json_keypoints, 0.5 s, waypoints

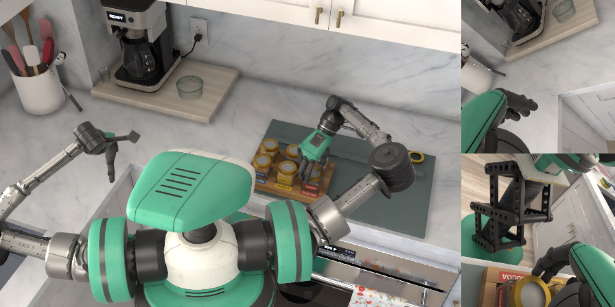R 404 -361 93, 0 1 -100, -60 80 1, 53, tips 15 12 124, 24 81 125, 6 80 125, -10 40 66, -21 39 59. L 393 228 221, 0 0 -100, -100 0 0, 96, tips 15 12 123, 21 -106 124, 4 -106 125, -13 -107 122, -28 -104 102. Base. Camera -659 -8 1258, 71 -7 -70, -11 -99 -2
{"right": {"points": [404.3, -362.4, 212.6, 425.8, -390.1, 92.2, 382.0, -331.8, 93.1], "thumb": [15.2, 12.5, 124.3], "index": [23.5, 80.8, 125.0], "middle": [6.3, 80.0, 125.1], "ring": [-9.6, 39.8, 65.8], "little": [-21.4, 38.5, 59.0]}, "left": {"points": [392.7, 228.1, 341.1, 334.5, 228.0, 221.2, 450.5, 228.1, 221.0], "thumb": [15.1, 12.0, 123.1], "index": [21.1, -105.7, 124.2], "middle": [4.0, -106.2, 125.3], "ring": [-12.5, -106.9, 121.6], "little": [-28.1, -104.4, 102.2]}, "base": [0.0, 0.0, 0.000]}

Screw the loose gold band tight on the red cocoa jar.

{"right": {"points": [403.6, -361.7, 212.0, 414.7, -383.8, 91.7, 392.2, -337.0, 92.2], "thumb": [16.9, 37.7, 120.0], "index": [22.5, 69.0, 124.3], "middle": [6.3, 69.6, 122.7], "ring": [-9.6, 40.3, 61.6], "little": [-20.4, 39.7, 55.8]}, "left": {"points": [391.9, 227.8, 341.6, 333.8, 227.6, 221.6, 449.8, 227.7, 221.5]}, "base": [-0.1, -0.1, 0.000]}
